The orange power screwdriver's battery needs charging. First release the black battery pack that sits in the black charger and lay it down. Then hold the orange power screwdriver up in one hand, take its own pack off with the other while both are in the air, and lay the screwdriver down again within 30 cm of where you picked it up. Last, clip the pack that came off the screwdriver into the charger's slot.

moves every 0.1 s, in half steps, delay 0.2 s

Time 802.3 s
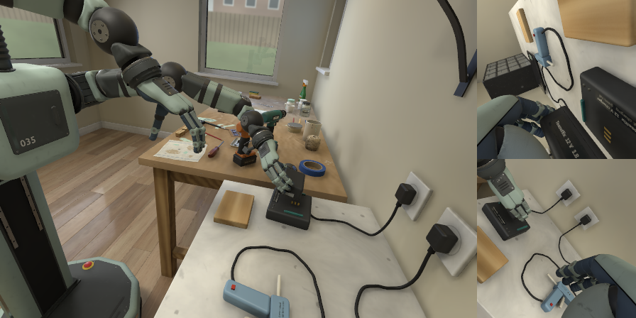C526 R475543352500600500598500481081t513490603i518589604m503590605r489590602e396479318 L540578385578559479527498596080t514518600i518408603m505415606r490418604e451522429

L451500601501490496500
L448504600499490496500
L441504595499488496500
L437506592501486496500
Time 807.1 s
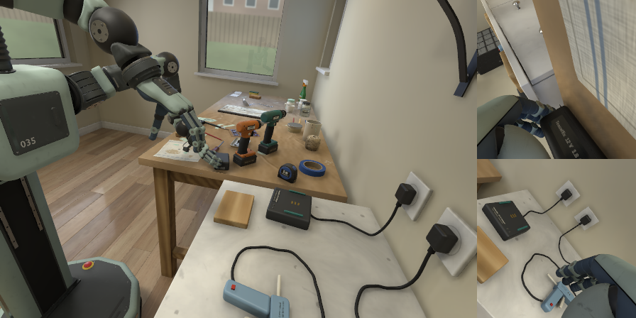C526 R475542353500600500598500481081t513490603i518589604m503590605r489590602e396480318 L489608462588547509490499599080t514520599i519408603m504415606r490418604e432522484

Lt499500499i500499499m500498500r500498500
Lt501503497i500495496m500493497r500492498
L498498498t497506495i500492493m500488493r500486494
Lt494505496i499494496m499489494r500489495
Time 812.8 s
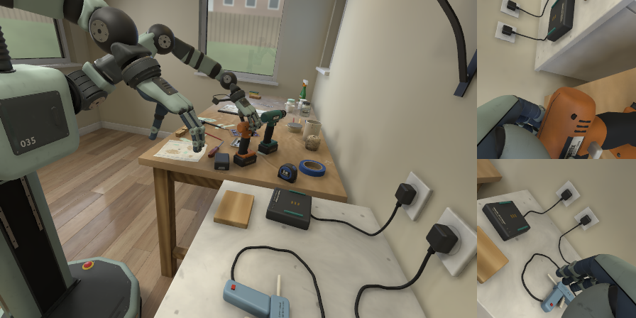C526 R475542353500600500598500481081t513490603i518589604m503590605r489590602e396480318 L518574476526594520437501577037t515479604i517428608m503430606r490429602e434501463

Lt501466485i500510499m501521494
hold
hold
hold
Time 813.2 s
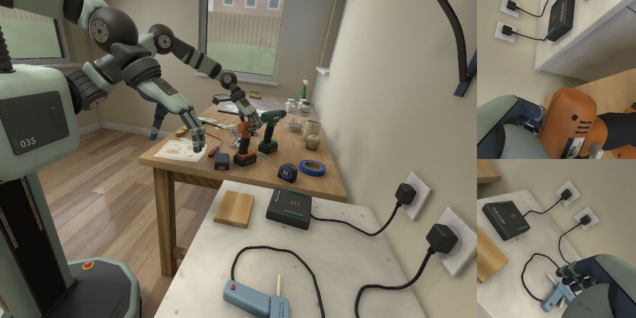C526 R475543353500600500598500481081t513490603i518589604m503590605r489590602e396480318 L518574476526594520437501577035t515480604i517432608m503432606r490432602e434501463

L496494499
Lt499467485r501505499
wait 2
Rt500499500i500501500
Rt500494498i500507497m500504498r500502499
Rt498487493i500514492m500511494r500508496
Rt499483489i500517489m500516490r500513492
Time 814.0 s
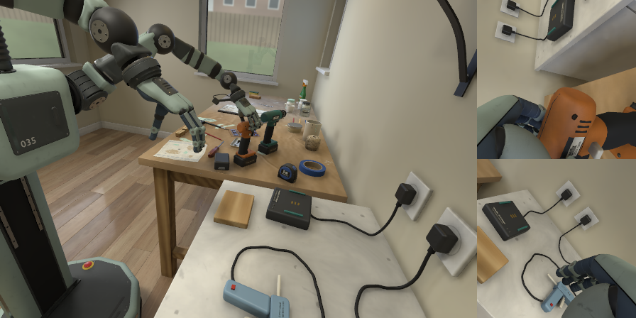C526 R475543353500600500598500481081t512489603i518589604m503590605r489590602e396480318 L518574476526594520437501577035t515479604i517432607m503432606r490432602e434501463

Rt500485488i500515488m500515489r500514491
Ri500507493m500511491r500513490 Lt498467485
Ri500505494
Rr500505496
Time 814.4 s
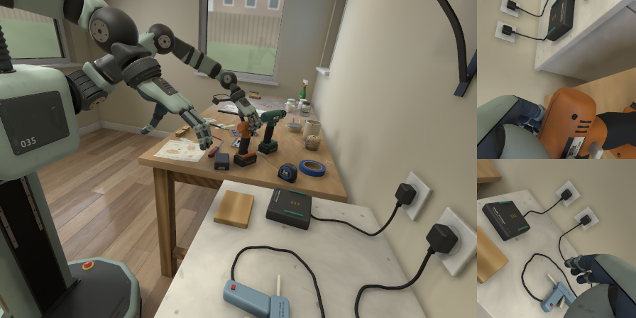C526 R475542353500600500598500481081t512471592i518607594m503607594r489604594e395480318 L518574476526594520437501577035t515479604i517432607m503432606r490432602e434501463

Rt501500500r500502498
R495502497506500499500t501500500 L499484496
R494508493514498499500 L502468491t497467485
R493512489522498499500 L505446485
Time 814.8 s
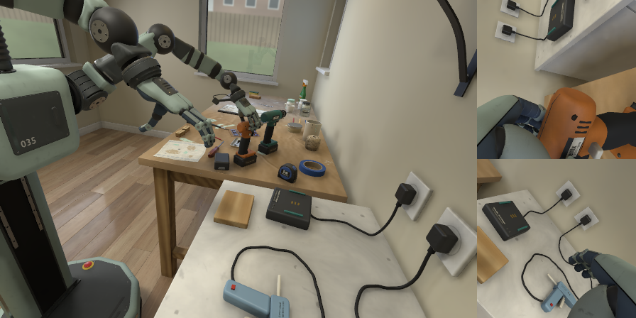C526 R475543353501600500598500481081t513469589i518610590m503611591r489611588e395480318 L518574476526594520437501577035t515480604i517432607m503432606r490432602e434501463

R491516486531498499500 L505432478
R488520484534498498500 L500426471495502497500
R489522486536496498500 L489432461488506494500
R491522488538496498500 L478448456482508492500
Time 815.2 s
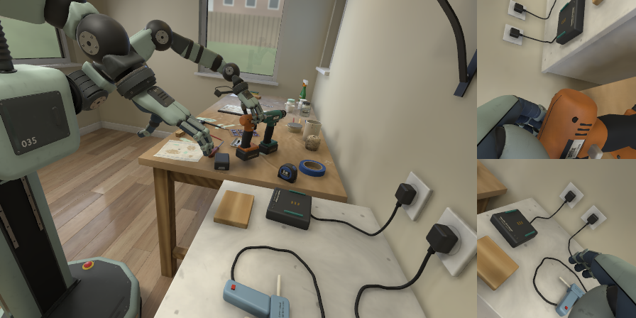C526 R474546351501598522598503483081t513469589i518610590m503611591r489611588e395484303 L520562472527594519437502578035t513480604i517432607m503432606r490431602e432497462

R491522488538496498500 L469468452477508491500
R491524488536498498500 L464480451477510491500
R491524488536498498500 L462484451475512489500
R491524488538496498500 L462486451475510489500
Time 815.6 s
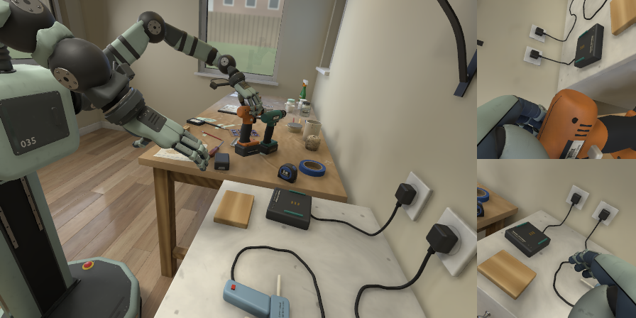C526 R473551350502590545599505486081t513469589i518610590m503611591r489611588e394492290 L516555463532594506442515580035t513480604i517432607m503432606r490431602e427493463

R491524488538496498500 L462486451475510489500
R491524486538496498500 L462484451475510491500
R491524486536496498500 L462484451475510491500
R491526488536496498500 L460486451475512489500
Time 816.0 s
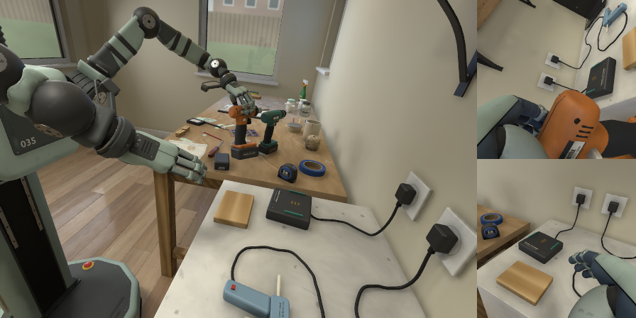C526 R472556349501574568599507490081t513469589i518610590m503611591r489611588e392504277 L509553452539591486450534580035t511480604i518432607m503432606r490431602e422490466

R492526490539496500500 L460488451475512489500
R492526490539496500500 L459488452475510489500
R493526489536498498500 L459488452475510489500t503466485i499507500m501522493r500506500
R492526490538498498500 L457488452475510489500
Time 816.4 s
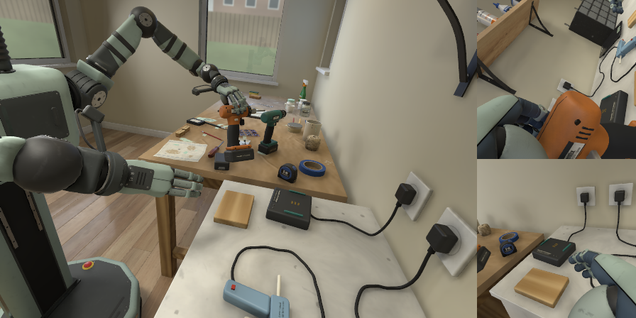C526 R471561347499552585600508496081t513469589i518610590m503611591r489611588e389518267 L501551442543584467459551576035t510480604i518432607m503432606r490430602e418490470

R492526490538496498500 L455490453475510489500
R492526490538496498500 L453492453475512489500t505466486
R492526492536498498500 L453494453473512490500
R492526493536498498500 L451494454473510490500
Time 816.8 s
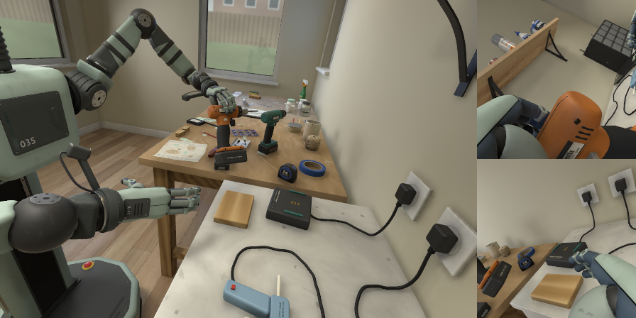C526 R470566345498527596600507500081t513469589i518610590m503611591r489611588e387531263 L492550431546573450469566568035t510480604i517432608m503432606r490430602e416491474

R492526493538496498500 L451494456473510490500
R492526492538496498500 L449494456475512489500e501542541
R492526493538496498500 L449496454475512489500e503548542
R491526496538496498500 L447496454473510490500t505465485m501520493e507554541
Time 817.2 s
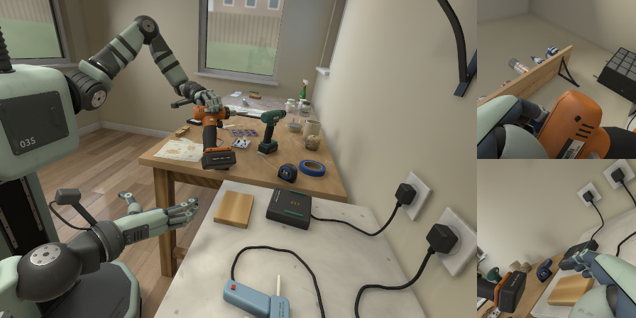C526 R468571344495500600600505505081t513469589i518610590m503611591r489611588e389542263 L483549420546560434479579557035t511480604i517433608m503433606r490431602e417495479

R490526494537498500500 L447496454474510492500e508562543
R493526495537498500500 L449496456475512489500i499508499m501518493r500501500e511566539
R493524495538496498500 L452496458477512491500e514570534
R493526495538496498500 L459496462480510492500e516566525
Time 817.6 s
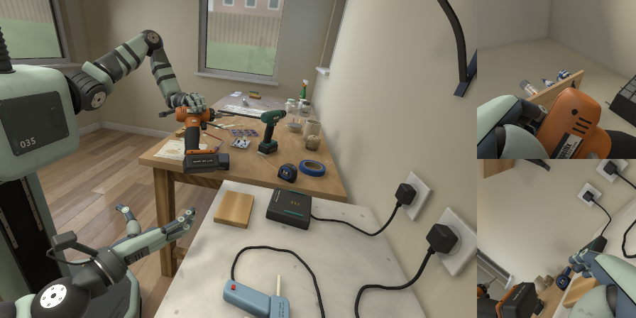C526 R467576342493473596600502508081t513469589i518610590m503611591r489611588e393556266 L472548410544543421488590543034t511480604i517433608m504435606r490433602e417505488

R493524495538496498500 L464494469480508492500t505466485i500506500r500503499e518558516
R491518504536498498500 L468496474484506493500e515552511
R490506519534498498500 L473494479487504495500e512544508
R487484534529498500500 L481494488491504496500e509532504
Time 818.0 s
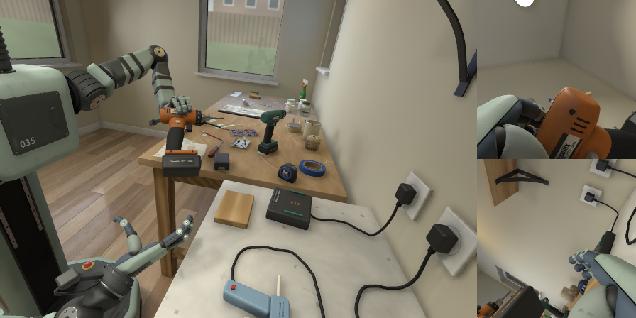C526 R466581341489447584599498511081t513469589i518610590m503611591r489611588e397572273 L464548402541530414496595531033t511480604i517433607m504435606r490433602e420518493

R486464548
R489456550504500499500
R491462541 L496496501496500499500
R494474526 L496496499
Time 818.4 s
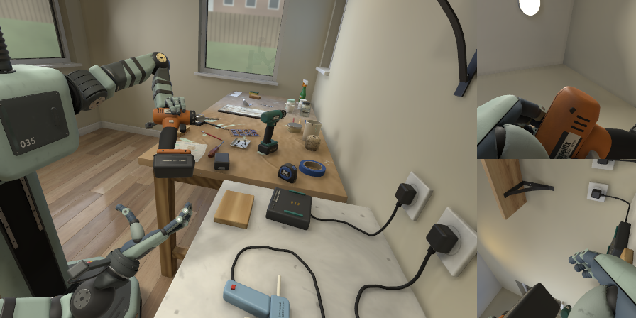C526 R464576349488434575599495512081t513469589i518610590m503611591r489611588e399580279 L462548400540526412498596527033t512480604i518432607m504435606r490433602e421524495

R496488511 Lt506466485i499508499
L496494499496500499500
hold
hold
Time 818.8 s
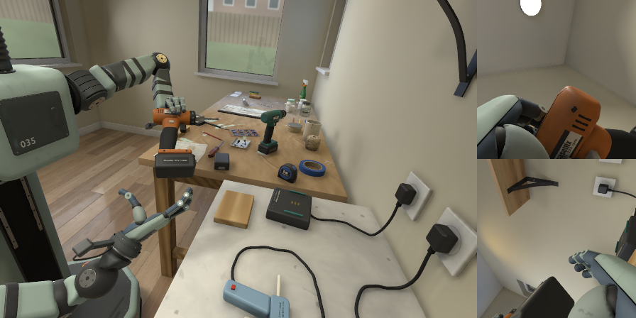C526 R463572354488435575599495512081t513469589i518610590m503611591r489611588e401577279 L462548400540525412498596527033t513480604i517433607m504435606r490433602e421524494

Lr500501500
hold
R495496497 L495496503
Lt503467486i499508500
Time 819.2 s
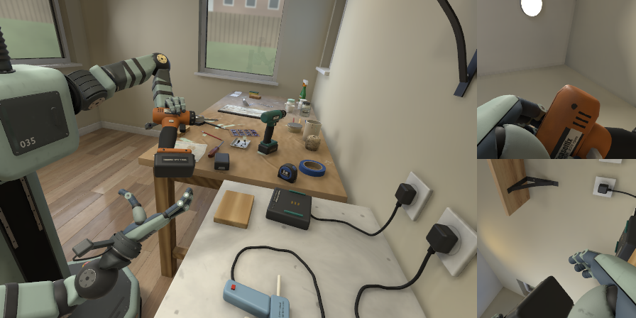C526 R463572354488435575599495512081t513469589i518610590m503611591r489611588e401577279 L462548400540525412498597526033t514479604i517432607m504435606r490433602e421524494

R496496499
L496496499
hold
R498498500
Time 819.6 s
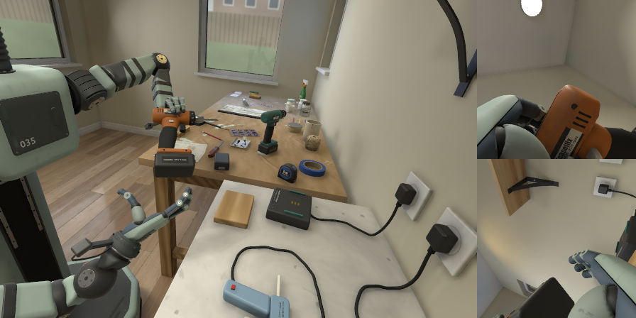C526 R463572353488435575599495512081t513469589i518610590m503611591r489611588e401577279 L462548400540525412498597526033t514479604i517432607m504435606r490433602e421524495

R502500508502494502500
R505500515505490505500
R510500518508486507500
R511500520508486507500
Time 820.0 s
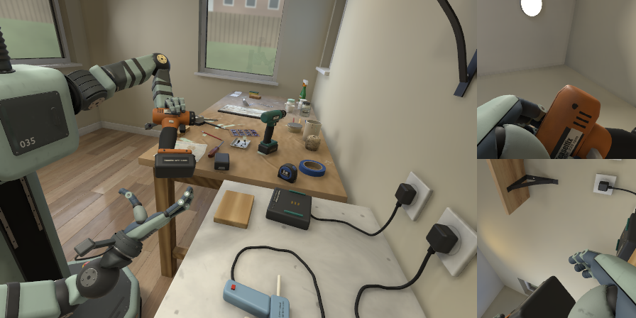C526 R464572355487434574599496515081t513469589i518610590m503611591r489611588e401577280 L462548400540525412498597526033t514479604i517432607m504435606r490433602e421525494

R511500520508486507500
R511500522508484507500
R510496526507484505500 Lt502467486i500509500
R507488529507488505500e512514524
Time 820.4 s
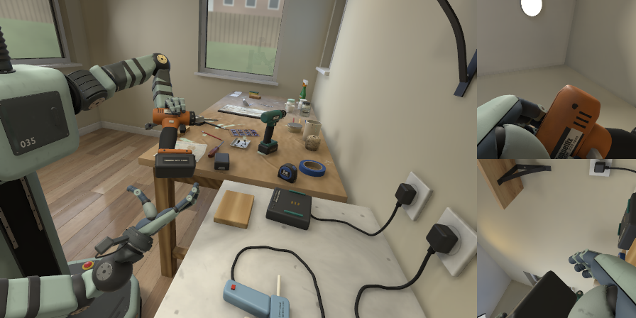C526 R466572359482429568597500525081t513469589i518610590m503611591r489611588e404579284 L462548400540525412498597526033t514479604i517432607m504435606r490433602e421525494

R499476531505492503500
R490466531502496502500
R489466525
R490474519
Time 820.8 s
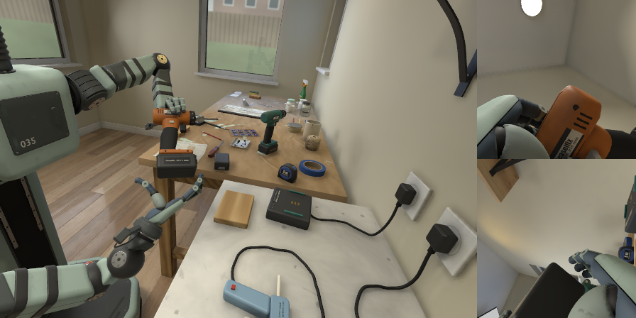C526 R468569365479425563594501533081t513469589i518610590m503611591r489611588e407581288 L462548400540525412498597526033t513479604i517432607m504435606r490433602e421525494

R494486510
hold
R496498499
Rt500501501i500497502m500498502r500498502
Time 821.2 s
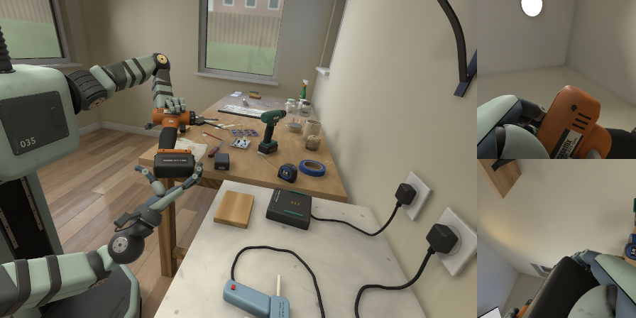C526 R467565369479425563594502533081t513469589i518610590m503611591r489611587e409578288 L462548400540525412498597526033t513479604i517432607m504435606r490433602e421525495

Rt500504504i500494505m500495504r500495504
Rm500495504r500499500
Rt500504503i500501499m500495504r500501499
Rm500495504
Rm500495504 Lm499519492r500503500
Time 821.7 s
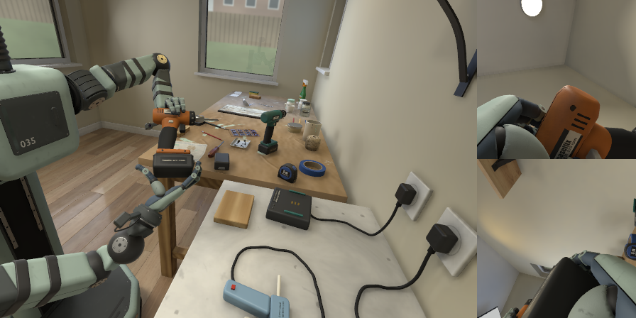C526 R467565369479425563594502533081t513472592i518606593m503607594r489608590e409578288 L462548400540525412498597526033t513479604i517432607m504435606r490433602e421525495

Rt500502501m500499500
Rt500503502
Rm500501499 Lr500499500
hold
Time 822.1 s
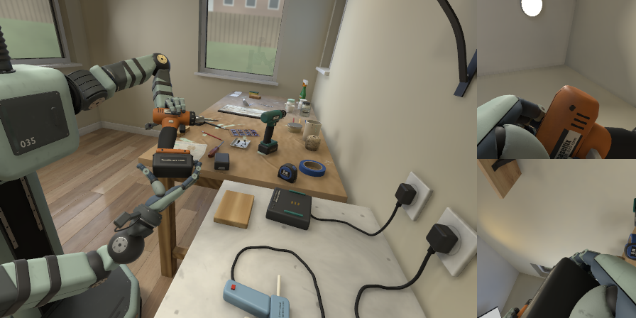C526 R467565369479425563594502533081t513474594i518609591m503603597r489610588e409578288 L462548400540525412498597526033t513479604i517432607m503435606r490433602e421525494

hold
Lr500504500
hold
Lr500502500
Rt500503501i500496502m500496501r500499501 Lr500498500
Rt500515507i499490506m500492503r500498502
Rt501528510i499484508m500489503r500496503 Lr500501500
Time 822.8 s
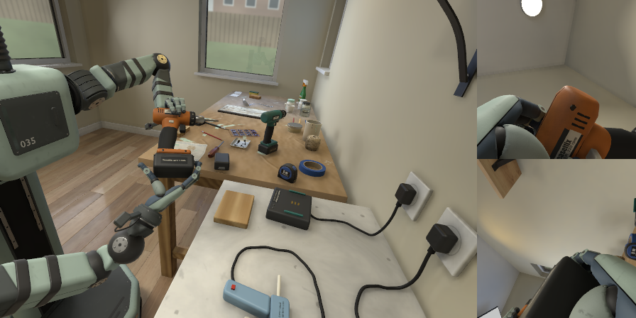C526 R467565369479425563594502533081t513477596i518609591m503605596r489610588e409578288 L462548400540525411498597526033t513479604i517432607m502435606r489433602e421525494

Rt501530509i499485507m500488503r500495503 Lt502468487r500505499
Rt501528507i500485506m500487503r500495503
Ri500485506m500487503r500496503 Lr501500500
Rr500496502 Lt502467486r500498500
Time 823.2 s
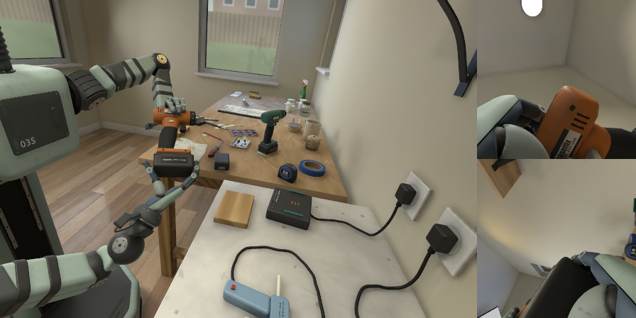C526 R467565369479425563594502533081t514487601i517602594m503601598r489606591e409578288 L462548400540524411498597526033t513480604i517432607m502435606r489434602e421525495

Ri499486506m500487503r500496502
Lr500503500
Lr500505500
Rt499521504i499486506r500497502
Lr500498500
R497500497
R498502492
R498504490 Lt502468487r500504500
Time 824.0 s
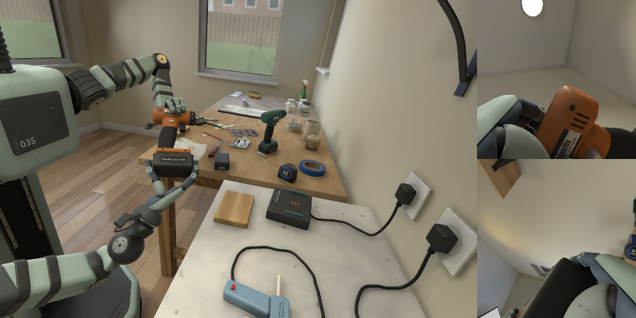C526 R467565369479425563595502533081t513492603i518599596m503598599r490602594e409579288 L461548400540524411498597526033t513479604i517432607m502435606r489433602e421525495

R499504488 Li501508500r500506499
R501506485t501526502i500483506m501483504r500498502 Lr500503500
R501508485 Lm502518492r500497500
R501508485
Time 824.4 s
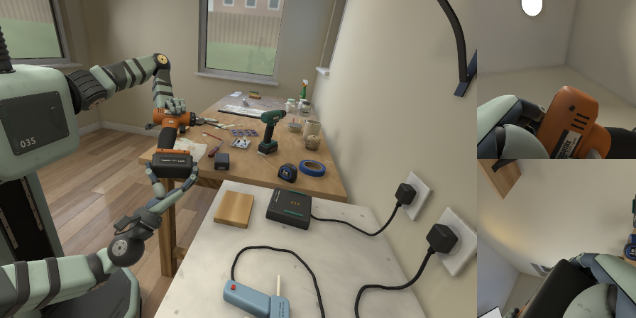C526 R467566368479425563594501533081t512493603i517597597m503597599r490601594e409579288 L462548400539525411498597526033t513480604i517432607m502435606r489434602e421525494

R502508483t502525502i500485505m501484503r500497502 Lt501466486r500499500
R502510481r500496502 Lr501505499
R502512479 Lt503465484i499510499m499514495r501506499
R503512477t504526502m500484502r499496502 Lr500501500
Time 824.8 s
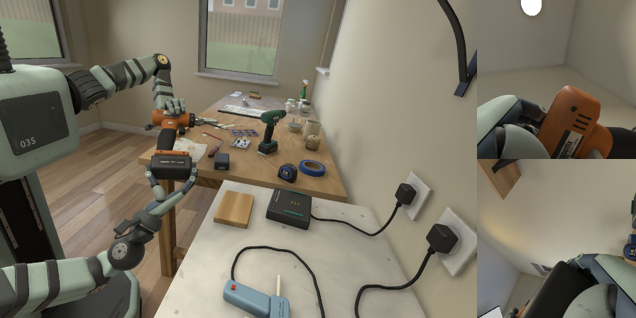C526 R467566366478425563594501534081t510494603i517594599m503595601r490599596e408579288 L462549399539525411498596526034t514480604i518433608m504435606r489432602e422525494

R505514476t503530501i500485504m500488502r500497502 Lr500497501
R502510479
R498502490 Lt503467485i500511499r500501500
R500502490r500496501 Lm501515495r500504499
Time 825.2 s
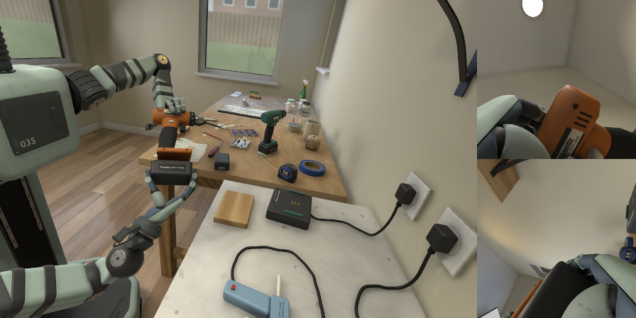C526 R468569363479425563594502533081t513494603i517594599m503594602r489596598e407580288 L462548400540524411498597525033t514479604i517432607m503435606r490433602e421525494

R500502492
R499500494 Lr500499500
Rt500531501r500499501
hold
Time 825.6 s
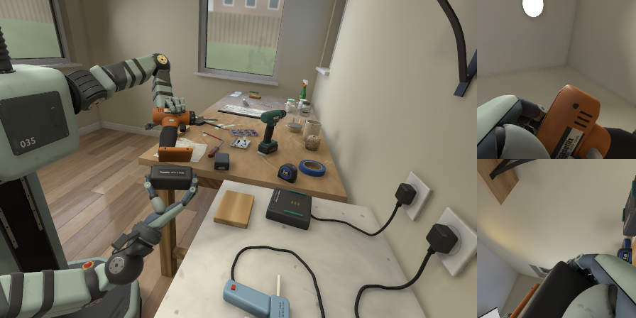C526 R469570361479425563594502533081t513494603i517594599m503595602r489596598e406581287 L462548400540524411499597525033t515479604i517433607m503435606r490434602e421525495

Lr500502500
Rt500531501m501489502r501497501
hold
R496496501 Lt502467485r500499500
R496494501
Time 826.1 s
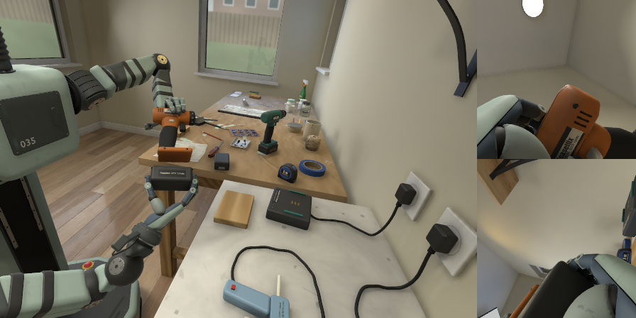C526 R469570361479425563594502533081t512494603i517594599m503595602r490597598e406581287 L462548400540524411499597525033t515479604i517433607m503435606r490434602e421525494

hold
Lr500502500
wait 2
R499494494493504506500 L507498511502498502500r500499500
R500492490486508511500 L515498523507496505500
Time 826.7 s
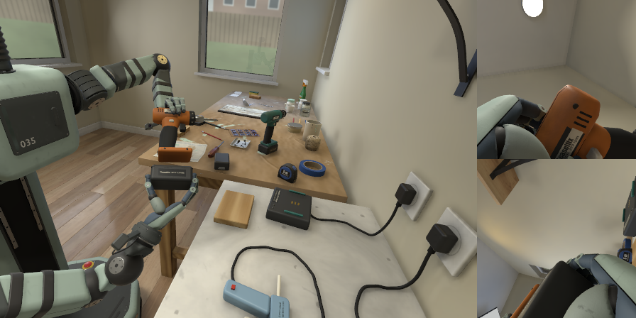C526 R469570361479425563594502533081t512494603i518594599m503595602r490597598e406581287 L462548400540524411499597525033t514479604i517433607m503435606r489433602e421525494

R501488485479510515500 L522500532512496506500
R500486484475510516500 L526500535513496505500r500502500
R502484481473512518500 L531502540513494505500
R504486481471514519500t499531501m501488502r500498501 L536502543516494507500
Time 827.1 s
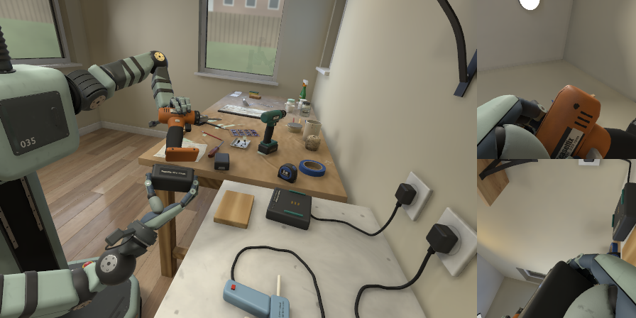C526 R469569360488431571595512528081t512494603i518594599m503595602r490597598e405574281 L465549404541530414495595530033t514479604i517433607m503435606r489433602e417522496

R502484483471514519500 L539502545516494509500r500499500
R502484483472512521500 L539502547518492508500
R502484483472512521500 L540502549518492508500
R504484483469512519500 L540502549518494508500r500502500
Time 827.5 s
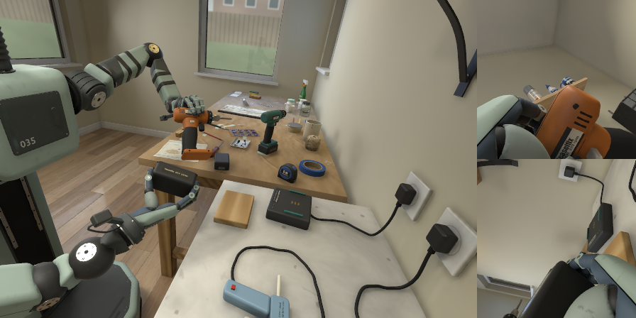C526 R471567356504446584595530514081t510494603i518594599m503595602r490597597e399560271 L474550414542542420489590541033t514479604i517433607m503435606r489433602e413515496

R505484485469514519500 L539504547518494506500
R505484485472514521500t502531501r499497501 L539504547518492506500
R505484485472512521500e479454490 L539502547516492509500r500499500
R505486487471512519500 L540502549516494509500
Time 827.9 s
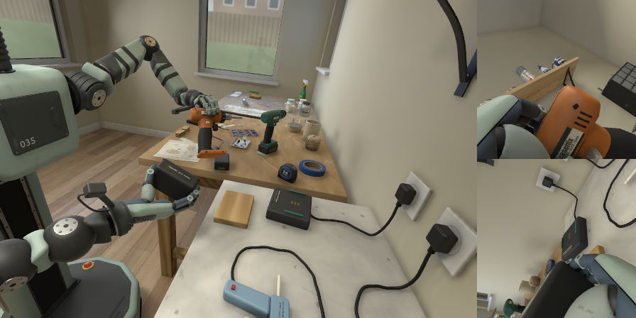C526 R473565353520467592589545497081t510494603i518594599m503595602r490597597e393548265 L483553424543556429481583553033t514479604i517433607m503435606r489433602e412510494

R507488486469514519500 L539502547518494508500
R508490488470514521500 L539502547518494508500r500502500
R510492488472512521500 L539502547518494508500
R510494488472512521500 L540504549518492508500
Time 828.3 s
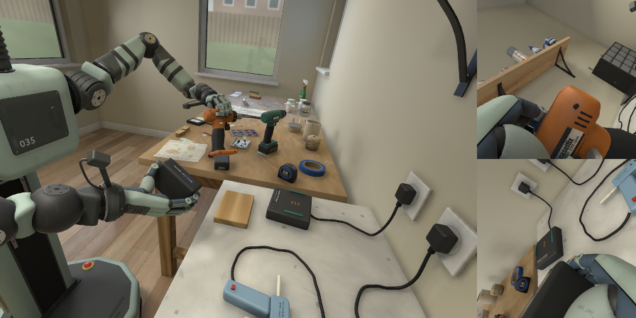C526 R475564350533492594580555477081t511494603i518594599m503595602r490597597e390537264 L492555435542567439473573562033t514479604i517433607m503435606r489433602e413507492

R511494487471514519500 L541502546518492506500r500499500
R512496489469514519500 L541502544518494506500
R512498491470514521500 L539504547518494508500
R512500491472514521500 L539504547518494508500r500502500
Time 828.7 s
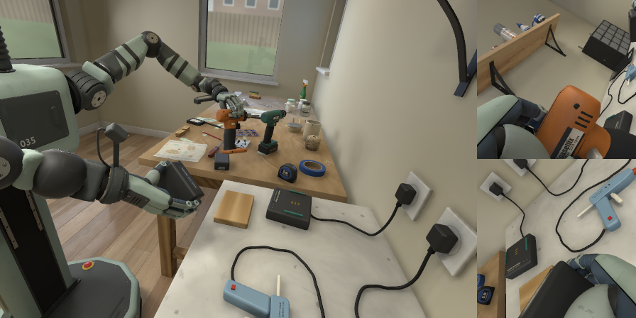C526 R478563347541517589568560457081t511494603i518594599m503595602r489597597e393526267 L502557446540577451466562570033t514479604i517433607m503435606r489433602e416507489

R514502491472514521500t503531501r500498501 L539502545518494508500
R514504491470512521500 L539502545518492508500
R514506491469512519500 L539502545518492508500r500499500
R517508492471514519500 L539504545520494508500
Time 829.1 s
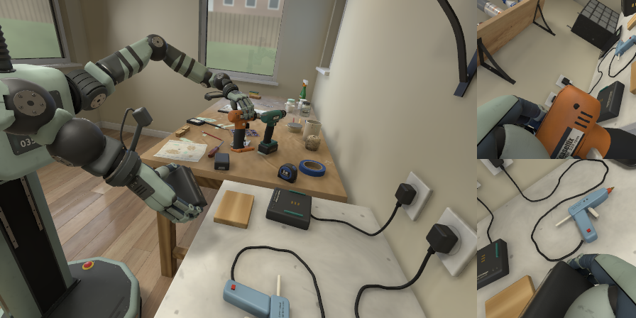C526 R482565345546542578553558438081t511494603i518594599m503595602r489597597e401513277 L511559456536586464459550577033t514479604i517433607m503435606r489433602e422509486

R517508492472514521500 L536510543518494506500
R517510492470514521500 L531520540515494505500t503468486r500502499
R519510494469514519500 L518534533511496504500
R519510494471512519500 L505544523507498503500
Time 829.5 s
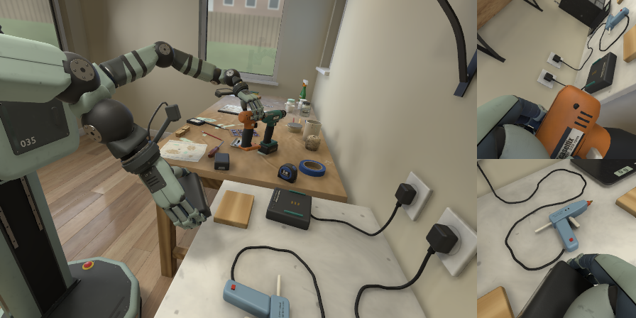C526 R486568343544564562538550422081t512494603i518595599m503595602r490597597e409504292 L521562466532592478452536580033t514479604i517432607m503435606r489433602e429515483

R517512492472512521500 L495546513504498501500r500499500
R517514492472514521500e534500607 L489542507
R517514492470514521500t500531501i499484505e527502621 L488534503
R519512494469514519500e524514628 L488530503t501468486r501502500
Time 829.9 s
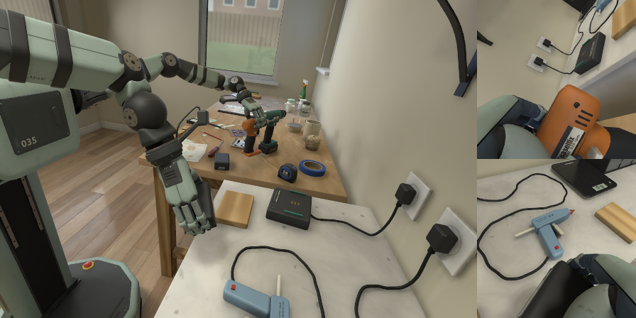C526 R491571341538582542523536409081t512494603i518595599m503595602r490597597e417501310 L524572473530594484450530581033t515479604i517432607m503435605r489434602e433522483

R519522494471512519500e527538623 L490522502
R517536494475512516500e530564606 L490518500
R509554496484508510500e527566566 L493506497r499500500
R502566498
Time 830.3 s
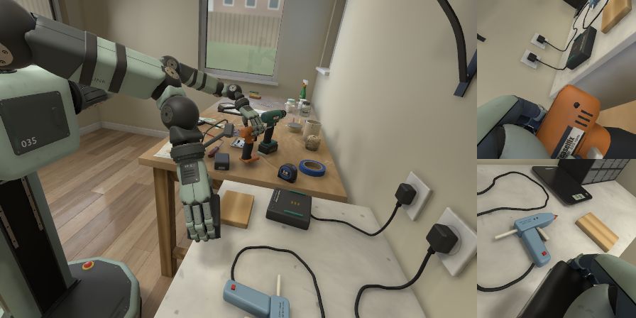C526 R495576340527594519509518402081t512494603i517595599m503595602r490597597e422504335 L523580474530594484450530581033t515479604i517432607m503435605r490434602e433525484

R495560495498500500500
R493546495
R493522497t499531501r501498501
R496504499
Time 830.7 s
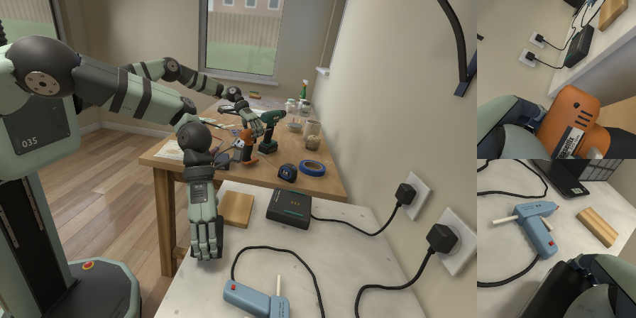C526 R497589339523597511504511401081t512494603i517595599m503595602r490597597e427515342 L523581474530594484450530581033t515479604i517432607m503435605r489433602e433526484

R496496499
hold
hold
hold
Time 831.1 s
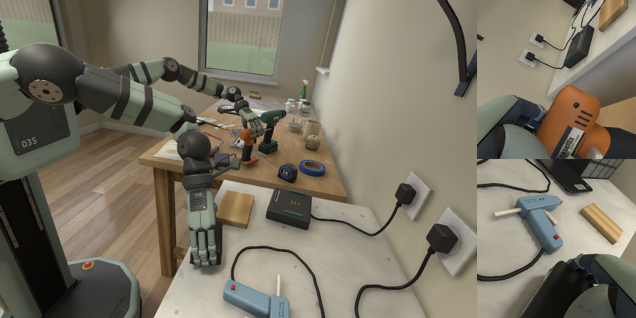C526 R497593339523597511505511401081t512494603i517595599m504595602r490597597e428516342 L522581474530594484450530581033t515479604i517432607m503435605r489433602e433526484

R495498495
hold
hold
hold
L495496497
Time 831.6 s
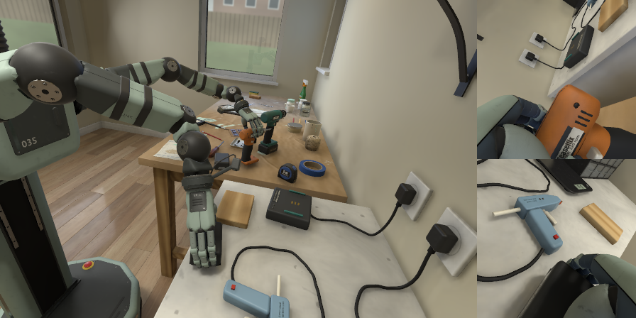C526 R497593339523597511505511401081t511494603i517595599m504595602r490597597e428516342 L522581474530594484450530581033t515479604i517432607m503435605r489433602e433526484

L497500495502500502500
L496504493503500503500
L498504492503500503500
L497504495502500502500
L495504497
